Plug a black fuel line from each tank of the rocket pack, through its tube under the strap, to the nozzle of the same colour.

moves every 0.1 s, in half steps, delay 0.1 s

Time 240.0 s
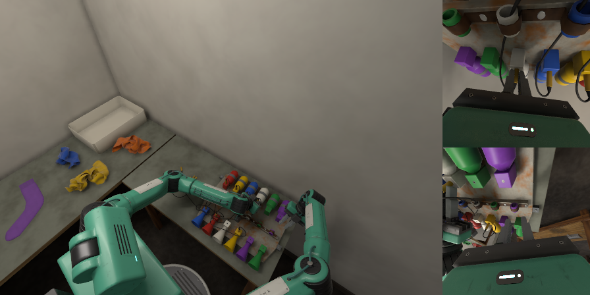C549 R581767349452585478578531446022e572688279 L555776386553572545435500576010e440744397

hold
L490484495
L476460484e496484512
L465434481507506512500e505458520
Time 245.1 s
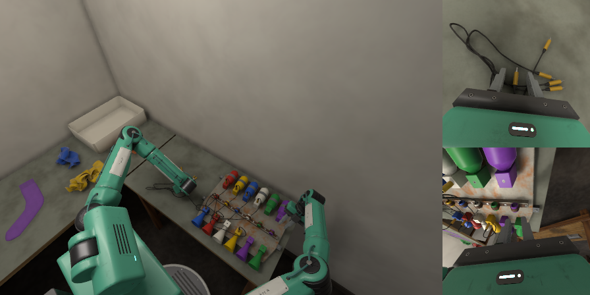C549 R581767349452585478579531446022e572688280 L439788418460576551579501562046e392693424

Re497506507 L508524493491498489500e485526502
L505520492493498492500e487526501
hold
hold
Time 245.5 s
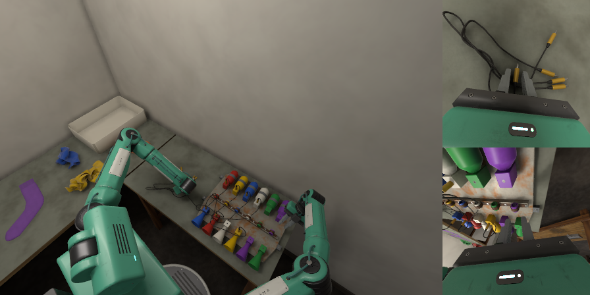C549 R581767349452585478579531446022e572688280 L440792417463580546578500563025e390696424

L500498500500500500475
L500498500
hold
hold
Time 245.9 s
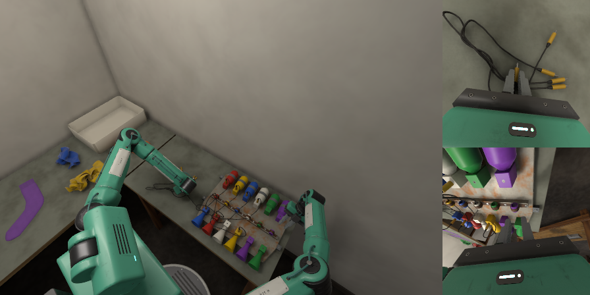C549 R581767349452585478578531446022e572688280 L441792418463580546578500563010e390697424

hold
hold
L504464491
L512430481
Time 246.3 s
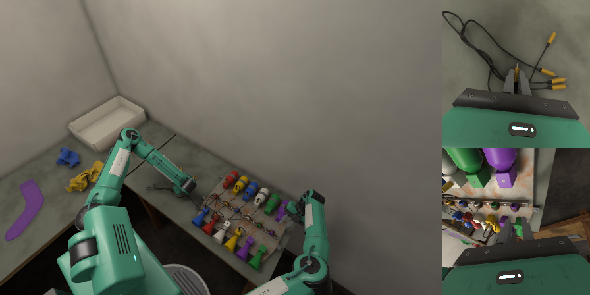C549 R581767349452585478579531446022e572688280 L441791417463580546578500563010e390697424

L519404463
L527396444e524454497
L534394428e542448496
L536400420e556450492
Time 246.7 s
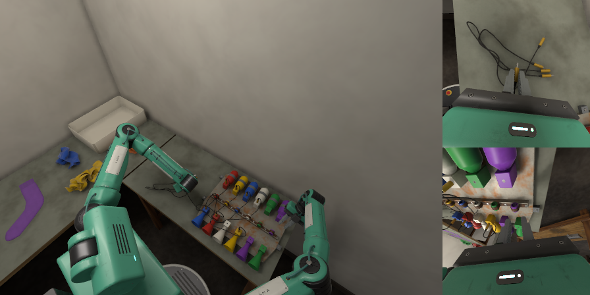C549 R580767349452585478579531446022e572688280 L446771409463581546578499562010e391689423

L538404416500500500500e571430483
L538406416e584402468
L539404413e585392458
L541406412501498497500e577388446
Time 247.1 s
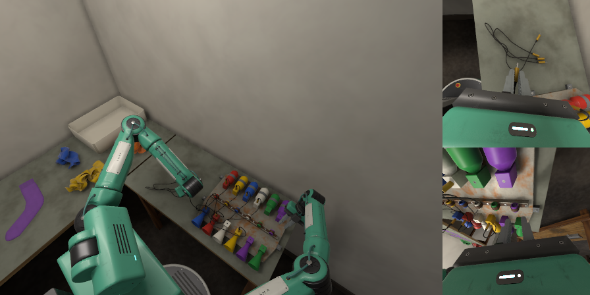C549 R581767349452585478579531446022e572688280 L454751392464580547578499562010e405673420

L547416415507486484500e566406446
L554428419514474466500e558430449
L568448424521460445500e558450453
L581468430523450430500e561462454
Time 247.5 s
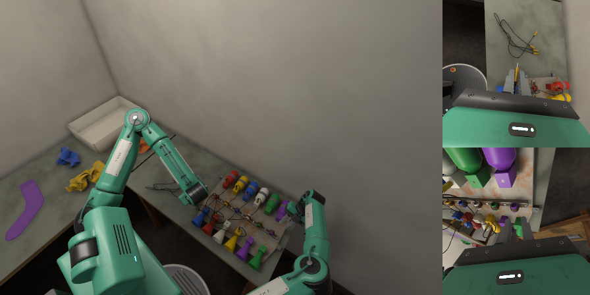C549 R581767349452585478578531446022e572688280 L465734374472582549568481571010e419653409

L593488437518444421500e564476455
L598498441514444419500
L602506445507444419500
L603516447500444416500
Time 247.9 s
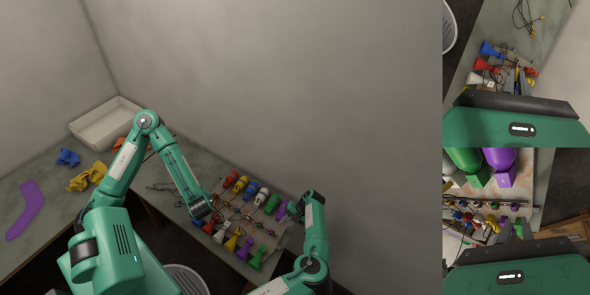C549 R581767349452585478578531446022e572688280 L485732362498584555514446583010e433646398

L596540458494444417500e566548486
L586564472489446416500e563572499
L566590493483448414500
L548604506478452417500
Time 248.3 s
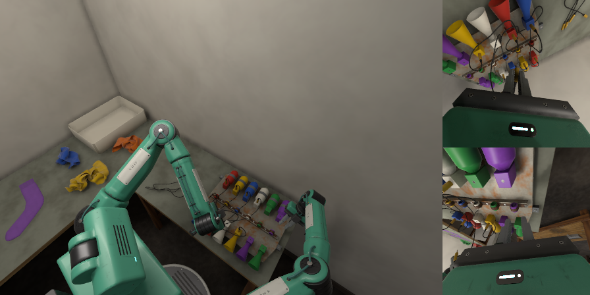C549 R581767349452585478578531446022e572688280 L505742354525579556451460577010e447654393

L534612510479462434500
L527610510483474452500e522610522
L517592509491486473500e518584510
L508568505497496490500e510556505
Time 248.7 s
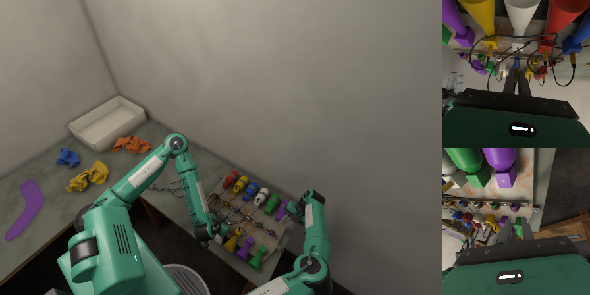C549 R581767349452585478579531446022e572688280 L513765356543572555423498564010e454676397

L499536503e505526501
Le499512503
hold
hold
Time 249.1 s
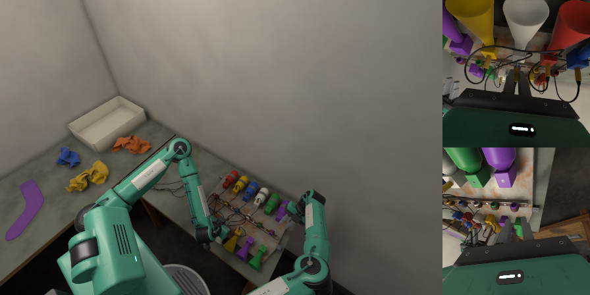C549 R581767349452585478578531446022e572688279 L513771356544571555423500563010e456683397

hold
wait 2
L497502499499500498500
L496504500
L496506500501500497500
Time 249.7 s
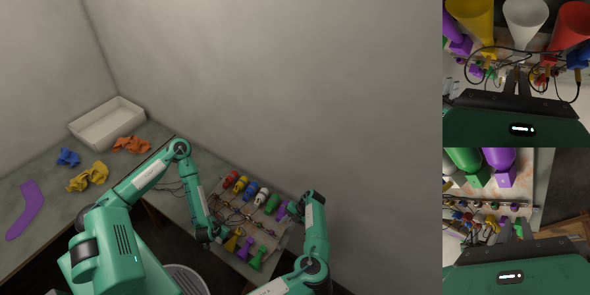C549 R581767349452585478578531446022e572688279 L513772356545571554423500563010e456683398

L497506499
L497508499
L497508499
hold
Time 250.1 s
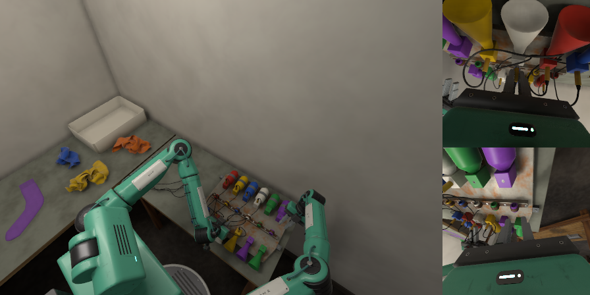C549 R581767349452585478578531446022e572688280 L513774356545571555423500563010e456685398

hold
hold
L498510501
L498518501
L498524501e505518497
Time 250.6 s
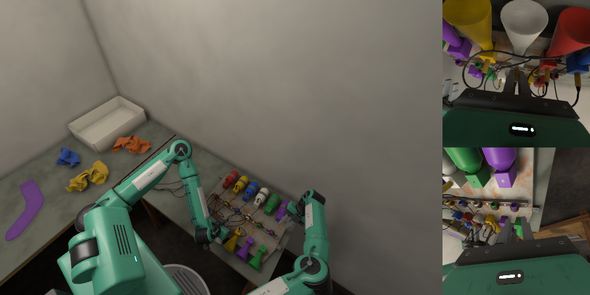C549 R581767349452585478578531446022e572688280 L513775356545570555423500563010e457686398

L498526501e505518497
L498522501e501514502
Le498512504
L498518501495500503500
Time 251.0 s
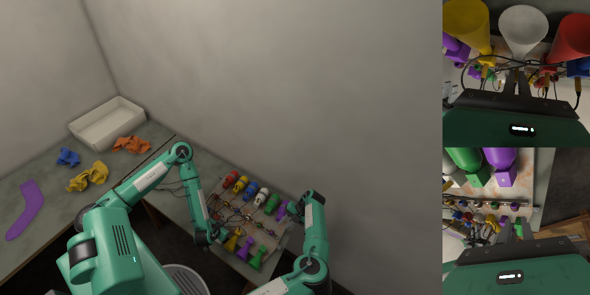C549 R581767349452585478579531446022e572688280 L513777356546569556423500563010e458688397

hold
hold
L498512501
L498508501
L498502501
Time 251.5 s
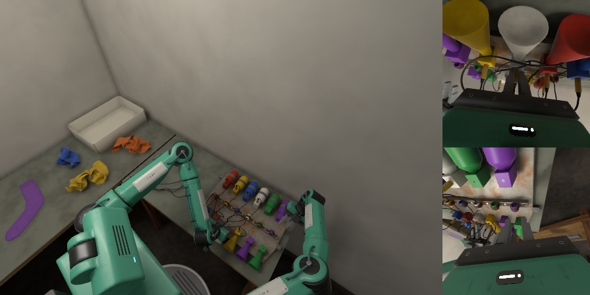C549 R581767349452585478579531446022e572688280 L513777356546569556423500563010e458688397

L498496501
hold
hold
hold
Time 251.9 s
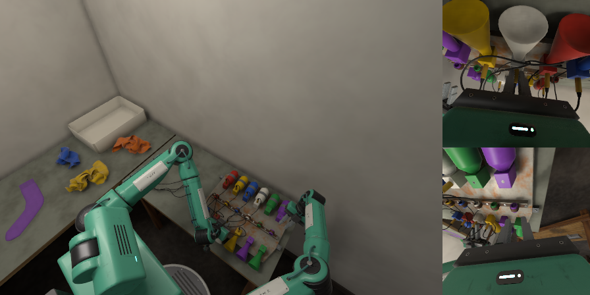C549 R581768349452585478578531446022e572688280 L513777356545571554423501563010e457688398

L497496499500500500514
hold
hold
hold
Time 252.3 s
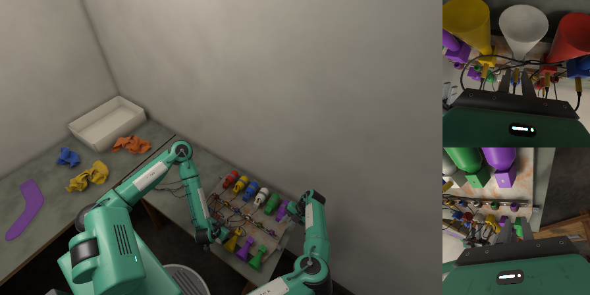C549 R581767349452585478578531446022e572688279 L513777356545571554423501563024e457688398

L491488494
L480464482e499474498
L469434476495494499500e489460502
L464408480484484493500e466454521
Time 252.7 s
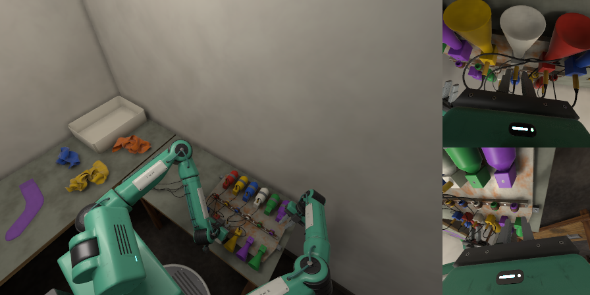C549 R581767349452585478578531446022e572688280 L511774355545571554423501563024e457685397

L463394492472472492500e439456539
L465388507462462491500e419460551
L461392521457456491540e402470559
L449406540455452492540e386480559
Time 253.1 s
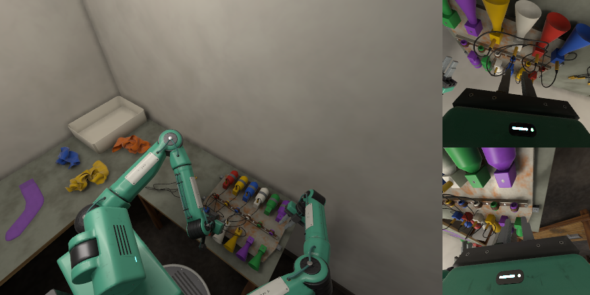C549 R581767349452585478578531446022e572688280 L504753353540578548413515547024e446676404

L437428559456448494540e372494559
L424454576460446496540e357510558
L418476585462446499533e351524551
L416486588463446501500e348530538
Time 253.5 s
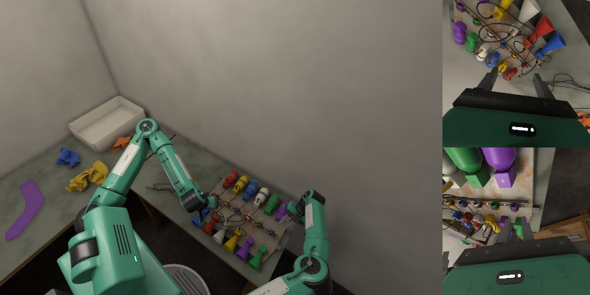C549 R581767349452585478578531446022e572688280 L492737364528590534404528505088e419673416

L417490587466444502500e354532525
L417490587468442505500e365528512
L417490587470442509500e373526502
L417490587471442510500e384522493
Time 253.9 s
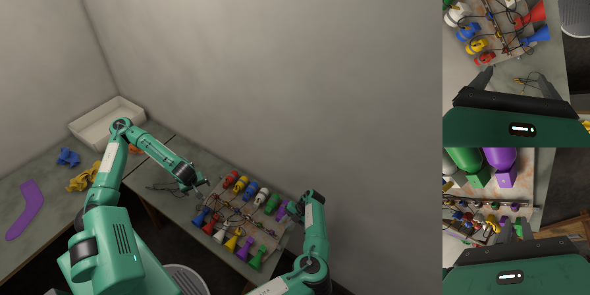C549 R581767349452585478578531446022e572688280 L474735382516597519411523460101e388679422

L418490585474442511500
L419488586478446513500
L419488586484458512500
L423488586
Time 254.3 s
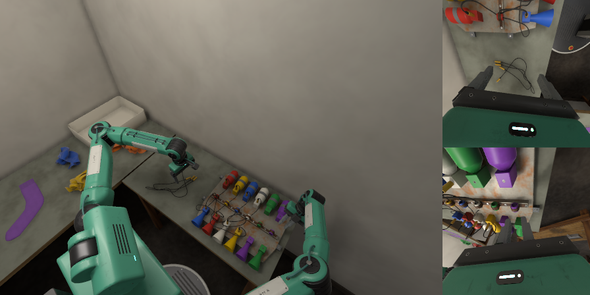C549 R581767349452585478579531446022e572688280 L457733401504600503435505424101e364684419

L435490574499494503500
L451492555e460504484
L470494535
hold
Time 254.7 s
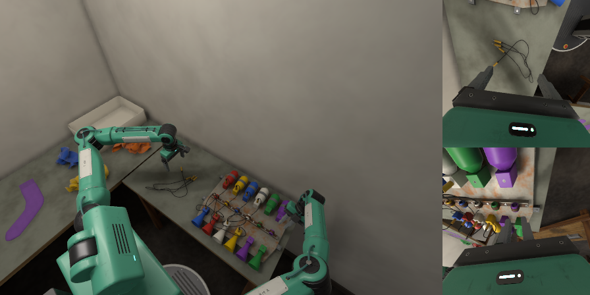C549 R580767349452585478579531446022e572688280 L443731417501600499443500418101e350687415

L498496501
hold
hold
hold
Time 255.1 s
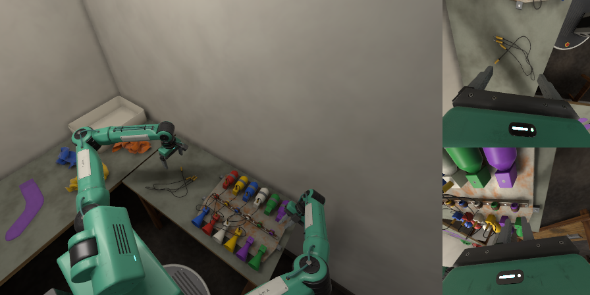C549 R581767349452585478579531446022e572688280 L441731419500600500443500418101e349687414

hold
hold
L502498496
hold
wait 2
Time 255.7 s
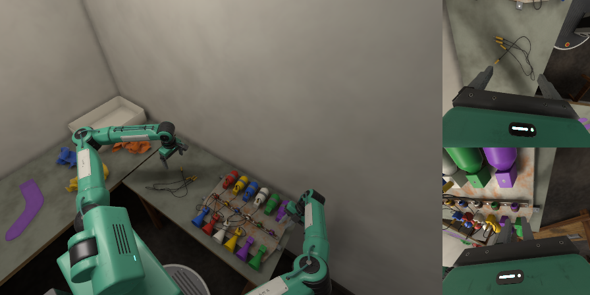C549 R581767349452585478579531446022e572688280 L442731419500600500443500418101e349687414

L500506500500524500460
L501514502500550500460
L504522502500570500460
L504526502501580502460
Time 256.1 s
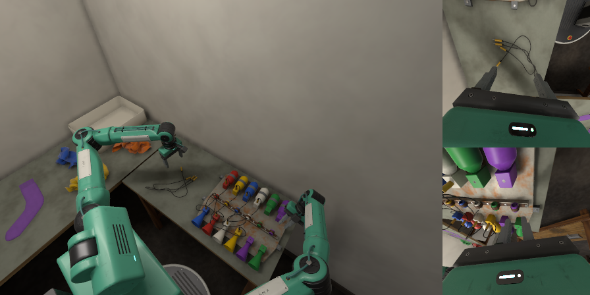C549 R580767349452585478579531446022e572688280 L442732419500600500429500429073e349688414

L505528504501586502471e510506505
L505528504498590501500e508504505
L505526504498590501500e510506505
L504526502500590500500e508508505
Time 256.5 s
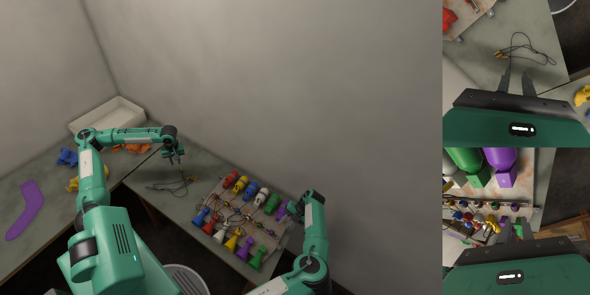C549 R581767349452585478579531446022e572688280 L443738421499600499401499483025e351689415

L505528504500590500500e508508505
L505528504498588501500
L505528504498588501500
L505526504499588498500
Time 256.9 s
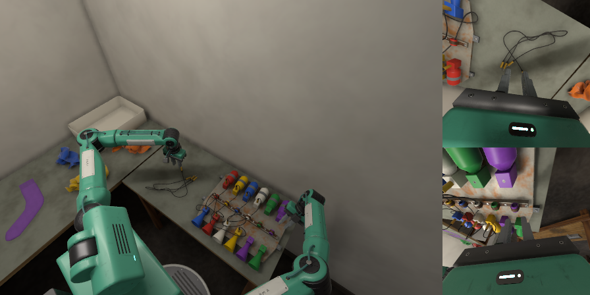C549 R580767349452585478579531446022e572688280 L444745422498600498412499547025e352691416

L505526504499590498500
L504528502497590499500e515506505
L505526504497590499500e510502505
L505526504499590498500
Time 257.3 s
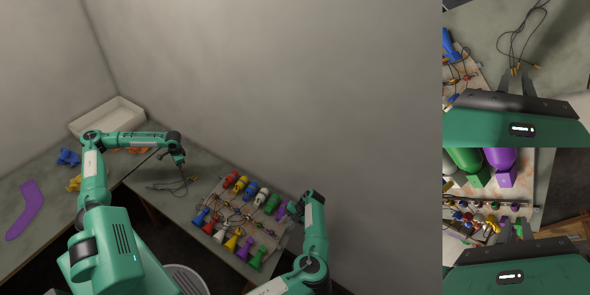C549 R580767349452585478579531446022e572688280 L445751423498600497458501591025e353693417

L505528504499590498500
L504530502497588499500
L505526504497588499500
Re497508507 L505526504499590498500e515504505
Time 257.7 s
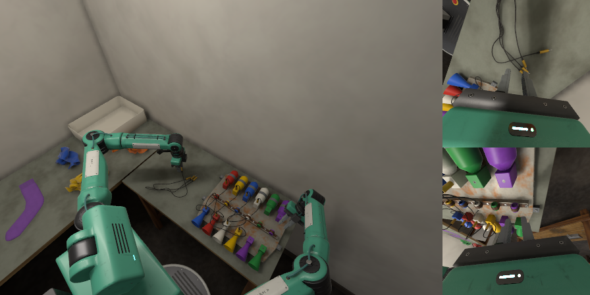C549 R580767349452585478579531446022e572688280 L446757425497600497522504598025e355695417

L505526504499588498500e518502506
L505526504498588497500e515506505
L504526502496588498500
L502528503496590498500
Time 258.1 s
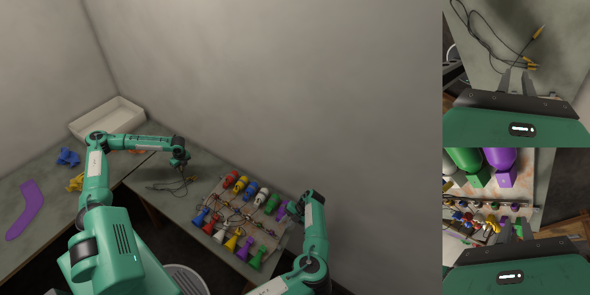C549 R581767349452585478579531446022e572688280 L447763426497600497576505564025e357696418

L503528505496590498500
L504528502496590498500
L503528501498590497500e515504505
L503528501498590497500
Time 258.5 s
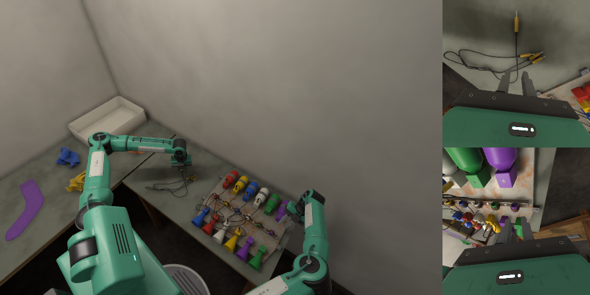C549 R581767349452585478579531446022e572688280 L448770427496600495600505505025e359699419

L502526503496588498500
L504530502496586498500
L503544501496574498500
L503556501497556499500
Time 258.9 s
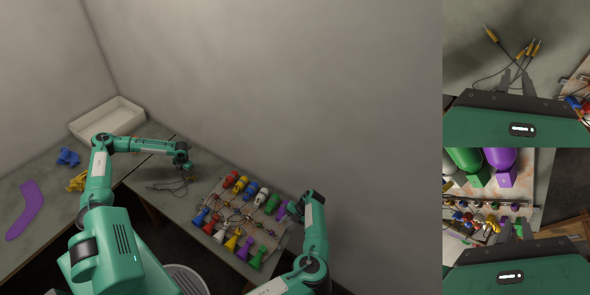C549 R581767349452585478579531446022e572688280 L448776428495600495582501443025e361701419

L501558502499532498500e519516505
L501550502
L500528500
L500510496
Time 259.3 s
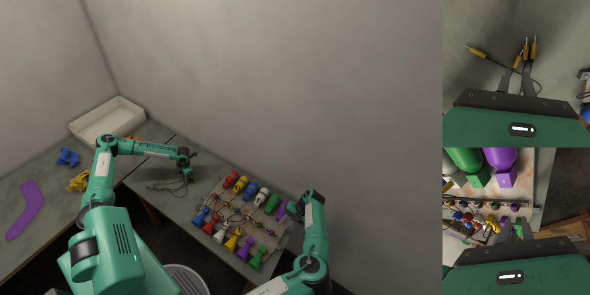C549 R581767349452585478579531446022e572688280 L449788429495600495564500423025e364704420

hold
hold
hold
L501510502506502494497
